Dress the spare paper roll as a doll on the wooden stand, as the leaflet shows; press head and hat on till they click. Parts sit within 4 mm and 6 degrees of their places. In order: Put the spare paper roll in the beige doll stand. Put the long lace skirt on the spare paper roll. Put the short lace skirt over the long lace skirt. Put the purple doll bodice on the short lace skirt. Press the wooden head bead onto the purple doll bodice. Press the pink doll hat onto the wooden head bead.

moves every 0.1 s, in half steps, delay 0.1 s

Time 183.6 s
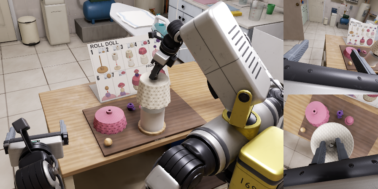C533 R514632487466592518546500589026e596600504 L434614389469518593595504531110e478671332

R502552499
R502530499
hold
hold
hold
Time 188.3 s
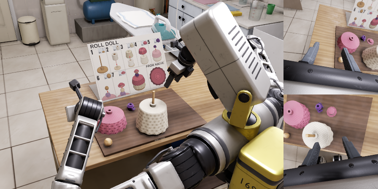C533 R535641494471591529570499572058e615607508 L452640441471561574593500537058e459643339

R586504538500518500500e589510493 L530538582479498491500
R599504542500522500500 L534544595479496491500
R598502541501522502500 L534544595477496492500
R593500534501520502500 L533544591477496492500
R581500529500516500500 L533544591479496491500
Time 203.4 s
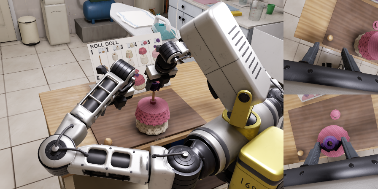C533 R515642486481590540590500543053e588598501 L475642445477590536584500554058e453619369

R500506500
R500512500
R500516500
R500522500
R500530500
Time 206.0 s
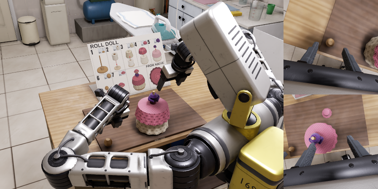C533 R532641488480590539588500547082e604600506 L471672453479592534584500554062e453633370

R593502552499496498500e619530503 L498526505
R596502549499496498500e618534492 L499510503500500500500
R591502544499496498500
R586502538499496498500
R571502531499496498500
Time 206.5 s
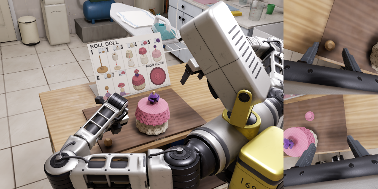C533 R560642503478591536586500551082e641610503 L471679455479592533585500553062e453636371

R547500520
R524500510
R509500504502500499500
hold
hold
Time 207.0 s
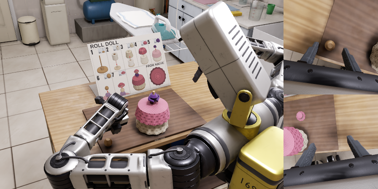C533 R569642507478591536585500552082e648614500 L471679455479592533585500553062e453636371

hold
L499512503
L498526505
L495542507
L496550509
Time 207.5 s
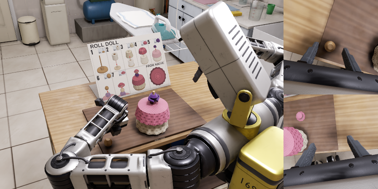C533 R569642507478591536585499552082e648614500 L470683456479592533584500553062e453637371

L497544506
L498528505
L499514503
hold
hold
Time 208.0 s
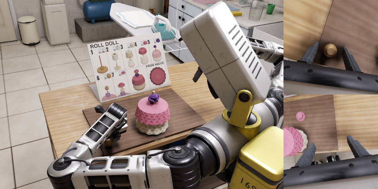C533 R569642507478591536585500552082e648614500 L470691457479592533585500553062e454641372

hold
L500500500500500500460
L500500500500500500460
L500500500500500500460
L500500500500500500490
L500494500500502500490
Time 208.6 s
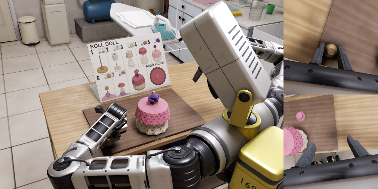C533 R569642507478591536585500552082e648614500 L470691457479592533585500553033e454641372

L500482500500504500490
L507464505500506500500
L518446513500508500500e497470520
L535432524500512500500
L549424533500516500500
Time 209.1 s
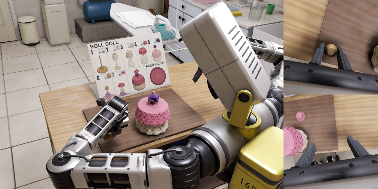C533 R569642507478591536585499552082e648614501 L473680460481592535588500548033e453636375

L559422539500516500500
L560424541500516500500
L561424542500516500500
L563426541500518500500
L564426543500518500500
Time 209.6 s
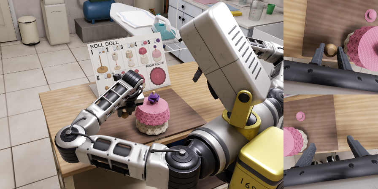C533 R569642507478591536585499552082e648614501 L488661469486592537594500535033e456629389

L564426543502516499500
L563426541500516500500
L563426541500518500500
L563434541502516499500
L559448539502514499500
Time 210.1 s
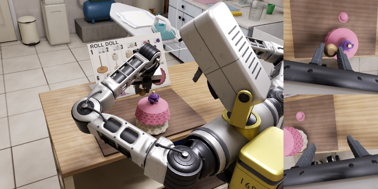C533 R569642507478591536585499552082e648614501 L505641480492592539598500519033e465617406

L549472533500512500500
L536502526500510500500
L522522516
L510528506502504499500
L504522503502504499500
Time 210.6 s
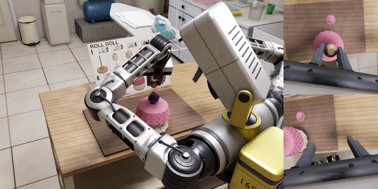C533 R569642507478591536585499552082e648614501 L516640487496592539599500510033e472615415

hold
hold
L499500498
L499500498498500501500
hold
hold
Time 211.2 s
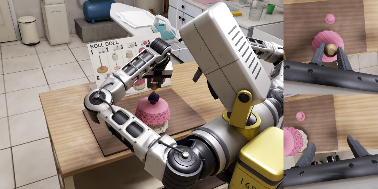C533 R569642507478591536585500552082e648614501 L516641487496592539600500509033e472615415

L500504500
L500508500
L500512500
L500514500
L498518501
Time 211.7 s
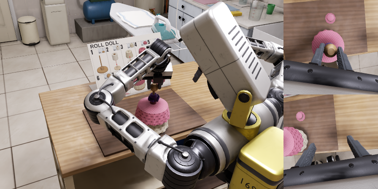C533 R569642507478591536585500552082e648614501 L516644487496592539600500509033e472617415

L497520499
L499520498
L502520499
L500520500
L500526500
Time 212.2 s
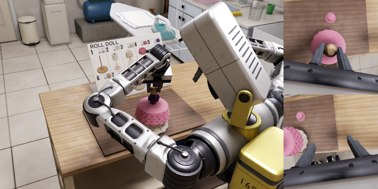C533 R569642507478591536585500552082e648614501 L516647487496591540600500509033e471618415

L500528500
hold
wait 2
L499514498
L499508498
L500500500
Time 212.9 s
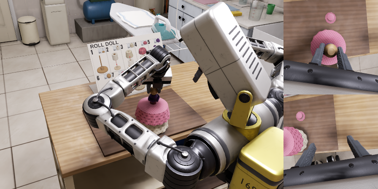C533 R569642507478591536585500552082e648614501 L516648487496591541600500509033e471619414

L500494500
hold
hold
L502494499
hold
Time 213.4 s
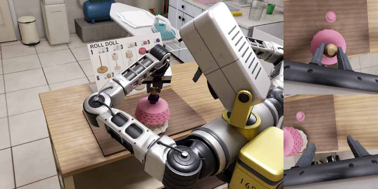C533 R569642507478591536585500552082e648614501 L515647487496592539600500509033e471618415

hold
hold
L500502500
L500504500
L500504500
hold
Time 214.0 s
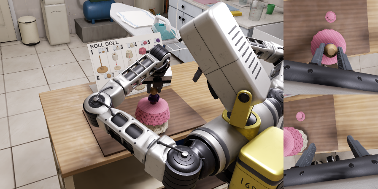C533 R569642507478591536585499552082e648614501 L516648487496592539600500509033e471619415

hold
R500500500500500500482 L500500500500500500529
hold
hold
hold
R496502500500498500500 L499496498
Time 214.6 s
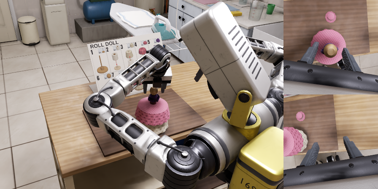C533 R569642507478591536585499552064e648614501 L516648487496592539600500509062e471619415

R488508504500494500500 L500486496500496500500
R473518510500486500500 L500470487500492500500
R456526514500478500500 L497452477502490499500
R441534518500472500500 L487450475502488499500
R432540518500466500500 L479464477500488500500
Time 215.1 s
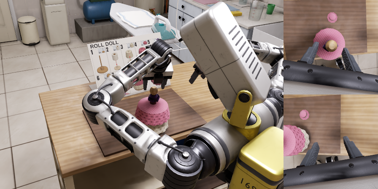C533 R562646509474591533578499563064e645614502 L515640484494592540599500515062e471615414

R429542520498464501500e465504516 L469482476500488500500
R429542520499464503500 L459494470500488500500
R429540520501464502500 L447500456501486502500
R429542520501464502500 L437502441501482502500
R429542520501464502500 L429502431500480500500
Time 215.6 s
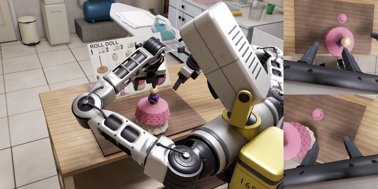C533 R543657514465591522553500585064e635617507 L504636475489591540596500527062e465613406

R429542520501464502500 L426500428500480500500e462502420
R429542520501464502500 L428500427500478500500e467486409
R429542520501464502500 L429500427500478500500e473488406
R431544519500462500500 L433500429500480500500
R432546518500462500500 L439500437501482502500
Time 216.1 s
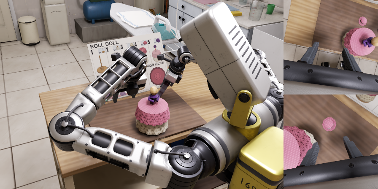C533 R524669520459591509522500597064e620621510 L485636455481591537589500546062e455613383

R437546518501466502500 L451502451500486500500
R447546515501470502500 L469500467500490500500
R460540510501474502500 L483500482498494501500
R476530506501482502500 L494500492
R489516501500492500500
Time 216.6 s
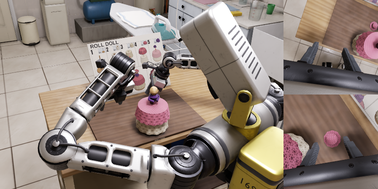C533 R509681523458590497493500600064e603629510 L475637445477591535584500554062e453615369

R496506500500498500500
hold
hold
hold
R500508500
R496520500
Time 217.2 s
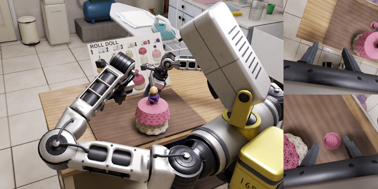C533 R509682523457590497492500600064e603630510 L475637445477591535584500554062e453615369

R493536499
R490542498
R493534499
R496524500
hold
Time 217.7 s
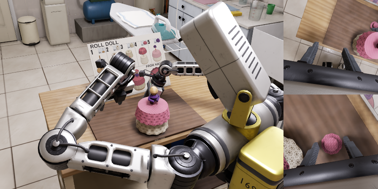C533 R507691523458591497492500600064e600634510 L475637445477591535584500554062e453615369

hold
R500500500
hold
R500500500498500501460
R500500500498500501460
R500500500500500500460
R500500500500500500464
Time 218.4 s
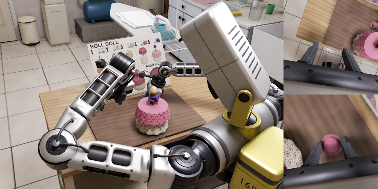C533 R507692523457590496492501600036e600634509 L475637445477591535584500554062e453615369

R500498500
R500488500500502500500
R500470500502506499500
R500442500500510500500
R500418500500514500500
